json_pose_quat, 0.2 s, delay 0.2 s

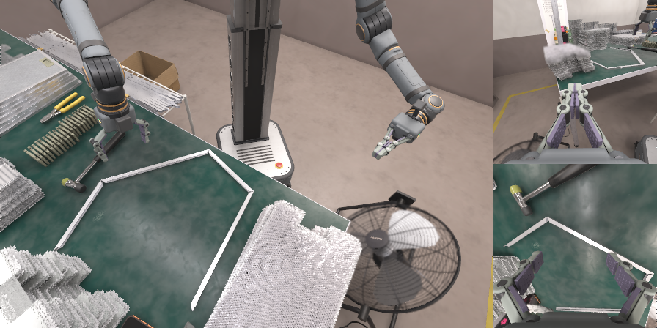R 398 -481 875, 11 -16 -98, -54 82 -20, 106. L 548 213 880, 46 -87 -14, -89 -46 -6, 0. Camera 879 -245 1436, -54 13 -83, 20 98 1
{"right": {"position": [0.398, -0.481, 0.875], "rotation": [0.031, -0.285, 0.953, -0.096], "gripper": 0.106}, "left": {"position": [0.548, 0.213, 0.880], "rotation": [0.319, 0.635, -0.410, 0.572], "gripper": 0.000}}

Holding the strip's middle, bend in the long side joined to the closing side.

{"right": {"position": [0.403, -0.490, 0.848], "rotation": [0.001, -0.472, 0.857, -0.206]}, "left": {"position": [0.541, 0.116, 0.849], "rotation": [0.367, 0.595, -0.518, 0.493]}}
